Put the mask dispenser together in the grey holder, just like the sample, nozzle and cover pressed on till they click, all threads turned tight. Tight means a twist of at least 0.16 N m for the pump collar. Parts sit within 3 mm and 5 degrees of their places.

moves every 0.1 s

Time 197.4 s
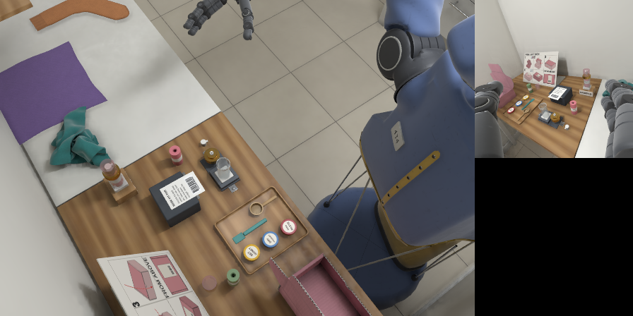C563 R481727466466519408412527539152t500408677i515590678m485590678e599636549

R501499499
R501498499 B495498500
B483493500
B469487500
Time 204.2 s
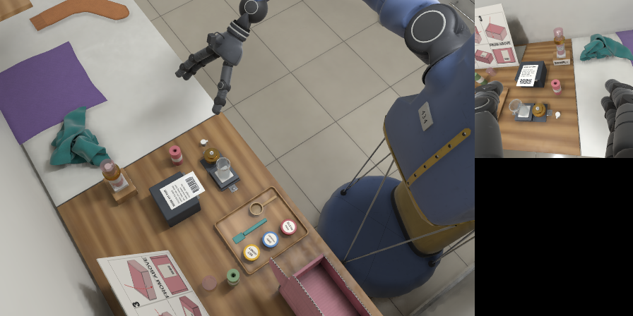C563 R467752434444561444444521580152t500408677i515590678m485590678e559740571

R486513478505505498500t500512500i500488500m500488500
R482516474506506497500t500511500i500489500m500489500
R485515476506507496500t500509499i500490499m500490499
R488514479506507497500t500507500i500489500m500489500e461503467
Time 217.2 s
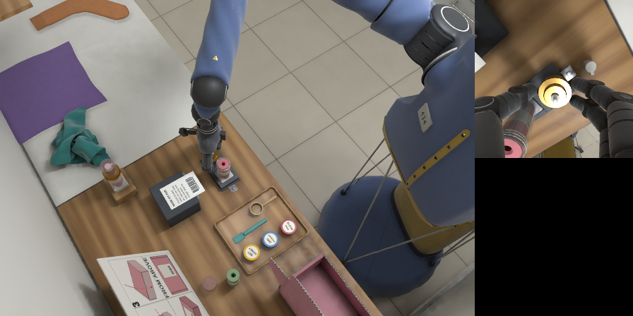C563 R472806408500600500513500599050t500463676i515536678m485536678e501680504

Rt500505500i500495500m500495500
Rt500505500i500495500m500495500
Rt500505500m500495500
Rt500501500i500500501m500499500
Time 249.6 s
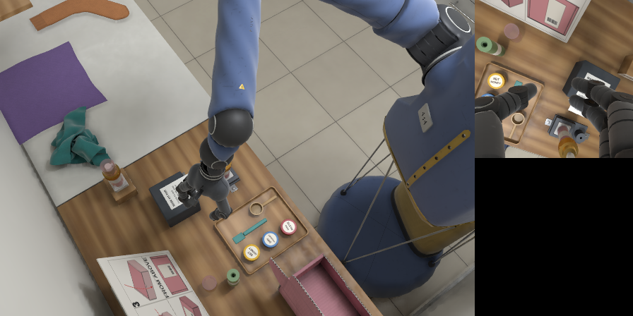C563 R470772349480597485419492559052t500462676i515537678m485536678e500655464

R494503441491508505500e492511462
R499511444491508505500
R506521448491508505500
R514534456492508505500
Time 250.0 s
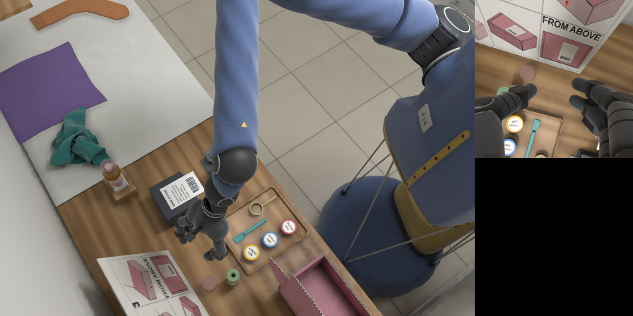C563 R468778324472593477428495569052t500462676i515537678m485536678e497661446

R519542465492507505500
R520545473492507505500
R518544478492507504500
R511537485494505503500e492530485
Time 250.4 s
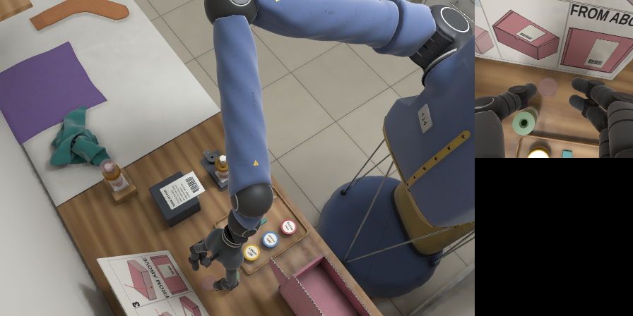C563 R475797311464589471436499577052t500462676i515537678m485536678e492675433

R503530492496503503500e494524491
R499523495e495520495
R499518496e496517497
R500509498e498509499
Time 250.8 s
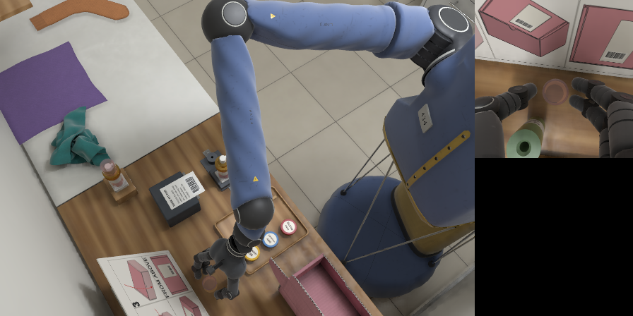C563 R475808309461587469438500579052t500462676i515537678m485536678e490683429

R500502499
hold
R501499500
hold
hold
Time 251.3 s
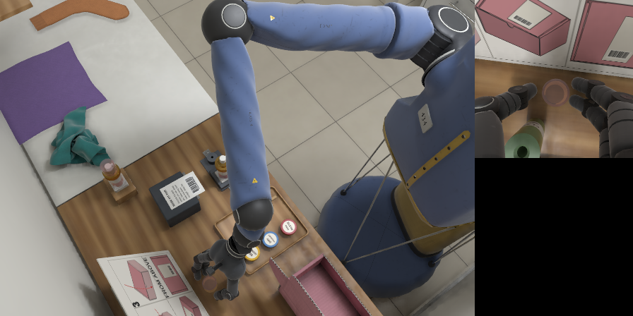C563 R474809308461587469438500579052t500462676i515537678m485536678e490683429

hold
R501500500
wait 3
R502498500
R502498502t500504500i500497500m500496500
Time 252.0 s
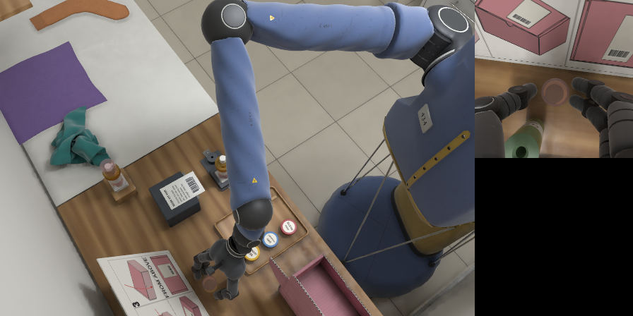C563 R475809309461587469438500579052t500462676i515537678m485536678e490683429

Ri500496500
Rt500504500m500495500
Rt500504500i500496500m500496500
Rt500504500i500496500m500496500
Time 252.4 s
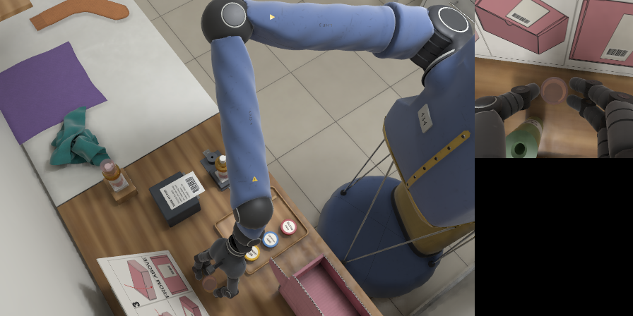C563 R475809309461587469438500579042t500467676i515532677m485531678e490683430

Rt500504500m500496500
Rt500504500i500496500m500496500
Rt500504500m500496500
Rt500499500i500496500m500501500
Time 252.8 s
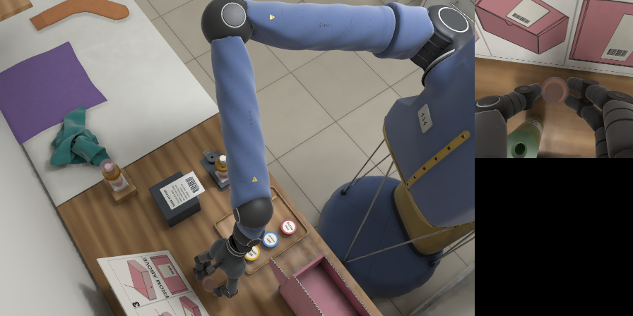C563 R475809309461587469438500579035t500471677i515528678m485528678e490683430

Rt500504499i500498500m500497499
Rt500515495i500490497m500488496
Rt500526490i500483494m500480494
Rt500528489i500479493m500478493
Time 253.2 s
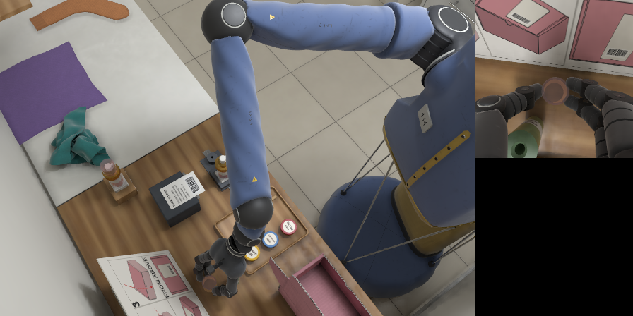C563 R475809309461587469438500579031t500473676i515527677m485526677e490683430

Rt500527489i500479493
Rm500478492
hold
hold
R501486500
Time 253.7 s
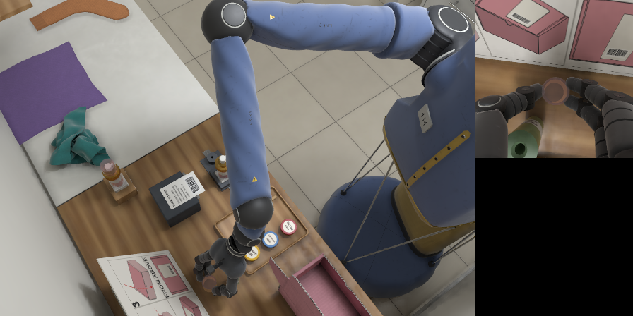C563 R475808309461587469438500579031t500474676i515527677m485526678e490683430

R502472502
R503460512
R504456523
R504461539e505475544
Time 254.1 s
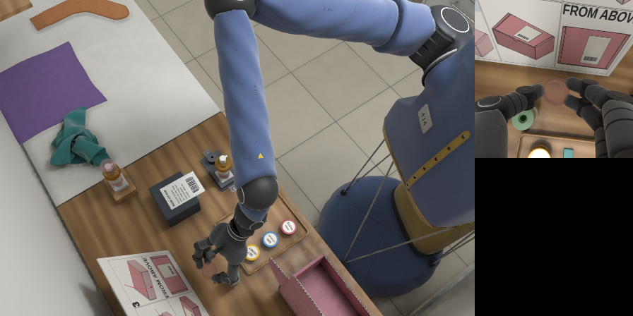C563 R475791317460586469438500579031t500474676i515527677m485526678e492673438

R506472551e506479553
R507479557e507484558
R507482558
R507483558
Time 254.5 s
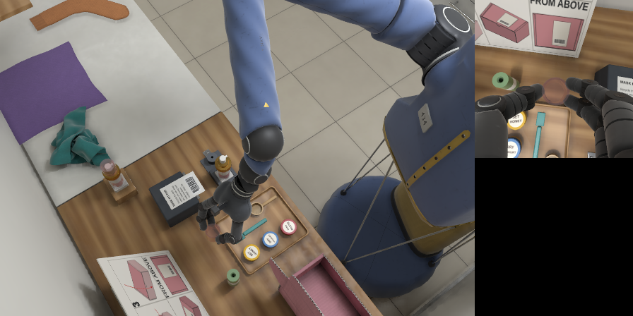C563 R478782342460586468438500578030t500474676i515527677m485526678e496665463

R507484559
R507484560e517496566
R507484559e521496566
R508484558e524500566
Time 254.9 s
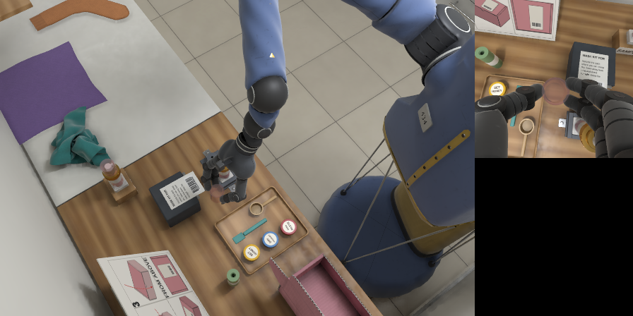C563 R481775368460586468438500578030t500474676i515527677m485526678e503662492

R508484558e528502567
R507485555e530504564
R506487548e528509556
R504497533e519511539
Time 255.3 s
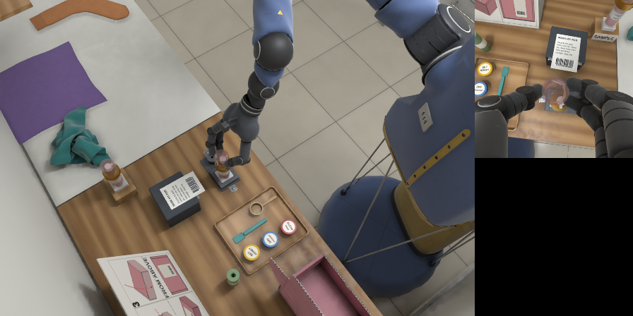C563 R483770391460586468438500578030t500474676i515527677m485526678e516663518

R503506519e509511522
R502506507e503507510
R501502501
R501499500
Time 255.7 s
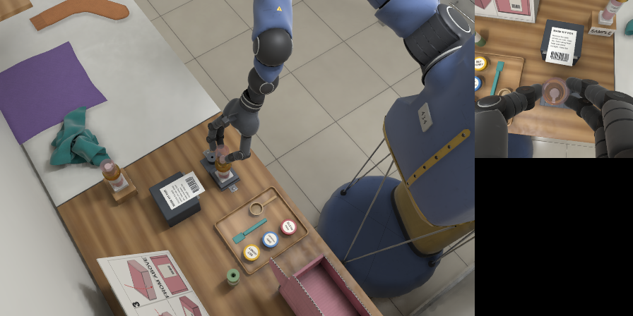C563 R484772394461586469438500579030t500474676i515527677m485526678e518665523

hold
hold
hold
hold
R502498498
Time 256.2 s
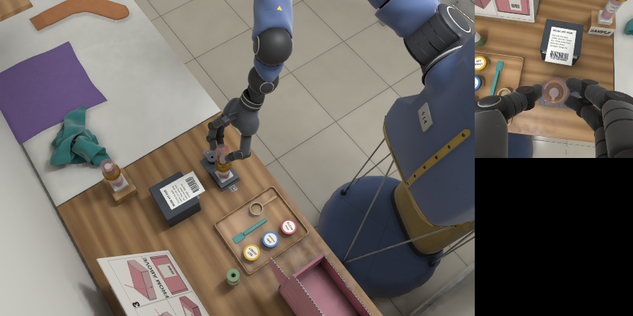C563 R484772395461587469438500579030t500474676i515527677m485526678e518665524

hold
hold
hold
R501502499502500499500
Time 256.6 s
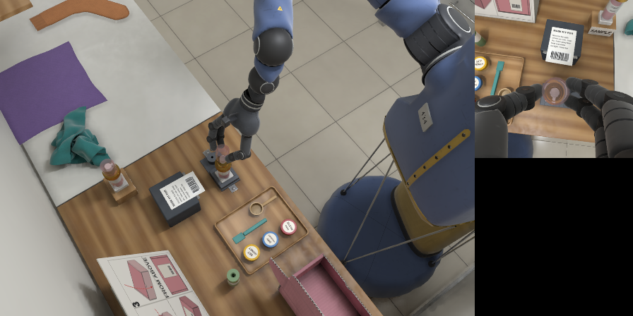C563 R484772394461587469438500579030t500474676i515527677m485526678e518665523

R501505499504500498500
R501510498
R501513498
R501514500
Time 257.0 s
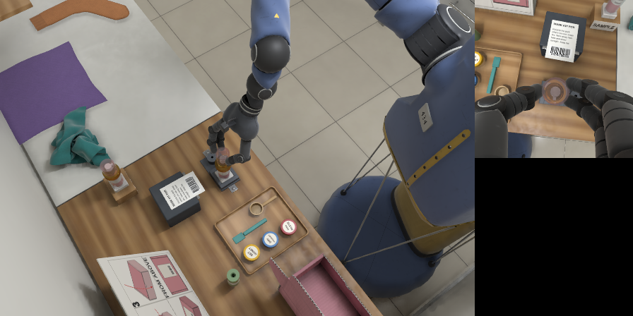C563 R484777394462588472438498579030t500474676i515527677m485526678e515666520

R501513500
R501510499
R501507499
R501505499e500502501
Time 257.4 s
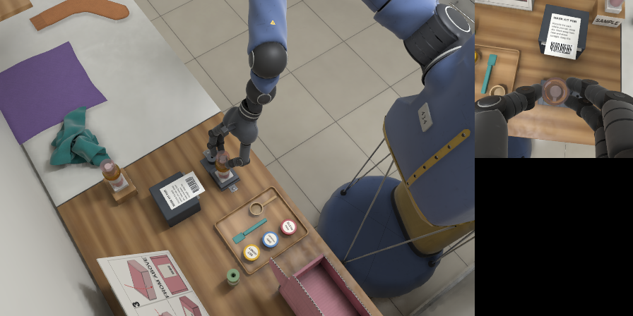C563 R484782394462588472438498579030t500474676i515527677m485526678e513669519

R502505499e500502501
R502505499e499506502
R501507499e498509502
Re498508502
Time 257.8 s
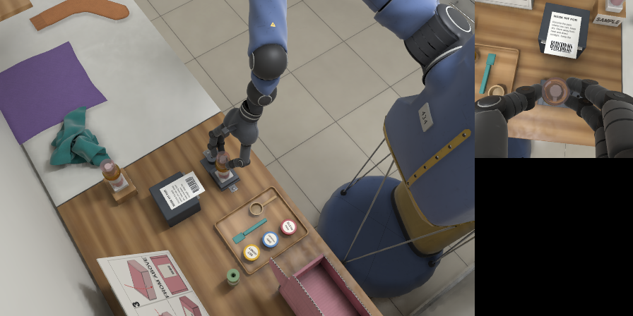C563 R484783394462588472438498579030t500474675i515527677m485527677e513669519

R501506499
hold
hold
R502502499
R502499499t500520492i500484495m500483495
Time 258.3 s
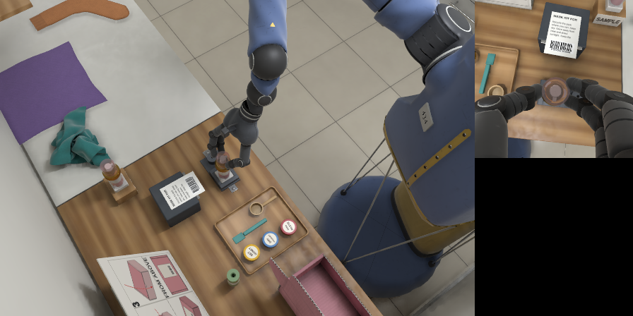C563 R484783394462588472438498579030t500474675i515527677m485526677e513669519

R502498499t500507498i500494499m500494499
Rt500499500i500501500m500501500
R502499499t500498500i500502500m500502500
Rt500497500i500503500m500503500
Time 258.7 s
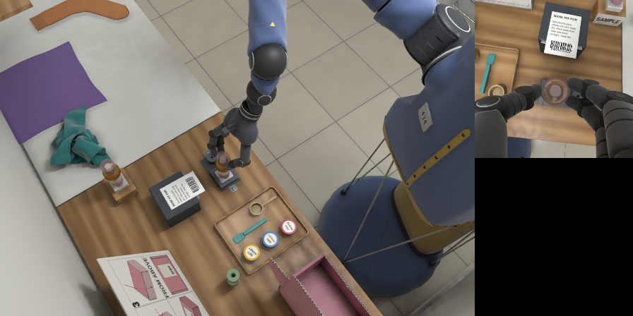C563 R484783394462588472438498579035t500472676i515529677m485529678e513669519

Rt500496500i500503500m500503500
Rt500495500i500504500m500504500
Ri500504500
Rt500497500i500502500
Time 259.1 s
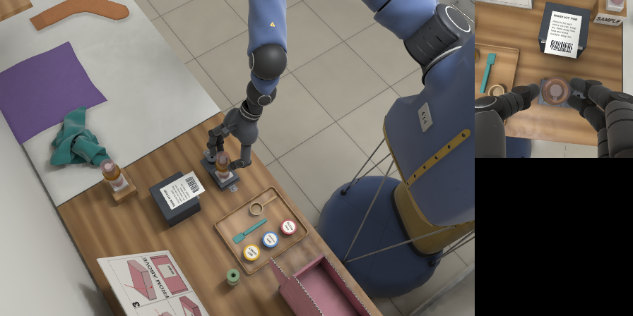C563 R484783394462588472438498579044t500467676i515533678m485533678e513669519

Rt500498500m500501500
Rt500499501
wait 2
R501487499t500491500i500509500m500510500
R503475500t500488500i500511500m500512500
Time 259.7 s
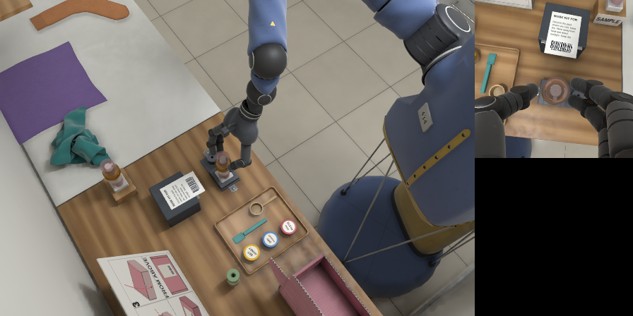C563 R484781394462588472438499579050t500463677i515536678m485535678e514668519

R511466503
R521463507501500500500e519479512
R529465510e521479514
R533472511e520485516
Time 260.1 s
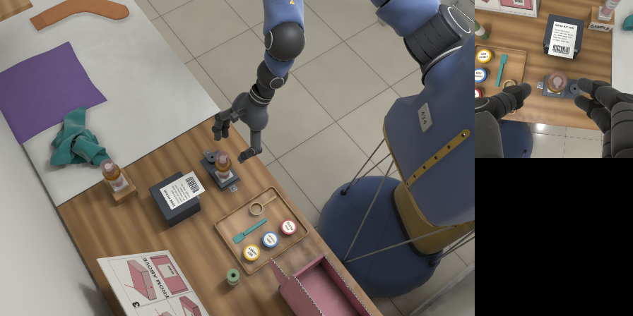C563 R492766397462588472438498579069t500453677i515545678m485545678e521659524

R527481509e515491514
R519488506e510495510
R510494502e506498507
R504498500
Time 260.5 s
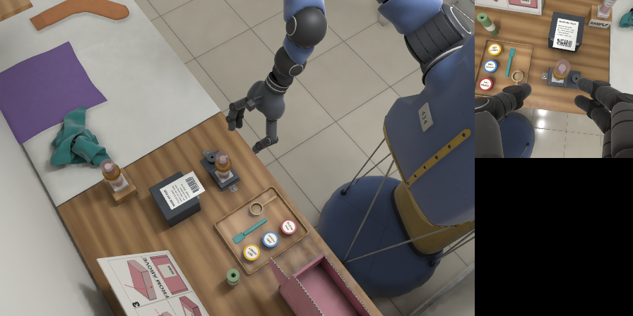C563 R500760400462588472438498579069t500453677i515545678m485545678e526655527

hold
hold
hold
hold
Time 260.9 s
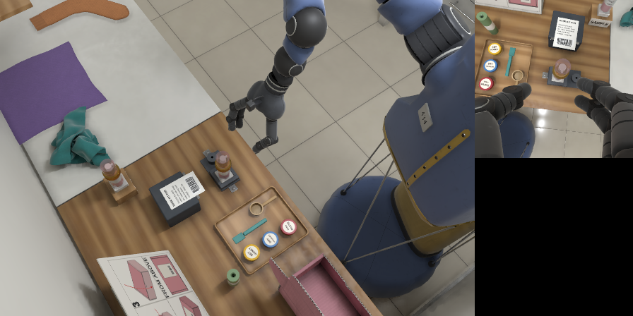C563 R500760400462588473438498579069t500453677i515545678m485545678e526655527

hold
hold
hold
hold
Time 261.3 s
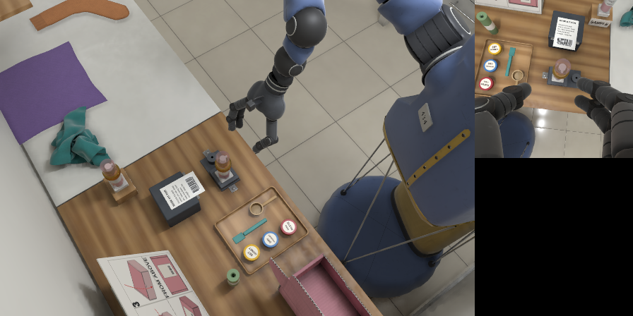C563 R500760400462588473438498579069t500453677i515545678m485545678e526655527

done
